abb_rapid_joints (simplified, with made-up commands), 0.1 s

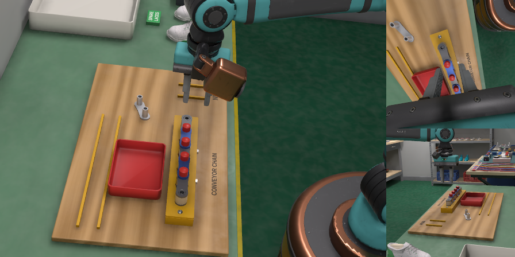R joints 7 0 94 -1 86 -70, 655 -72 153, 0 -1 -100, -89 45 0, 34. Camera 1132 930 972, -33 -70 -63, -93 35 10
MoveAbsJ [6.7,0.0,94.2,-0.6,85.7,-69.8], v10, fine, tool0;
g_MoveTo 33.9;

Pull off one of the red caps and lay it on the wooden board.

MoveAbsJ [5.1,0.6,94.0,0.2,85.3,-71.7], v150, fine, tool0;
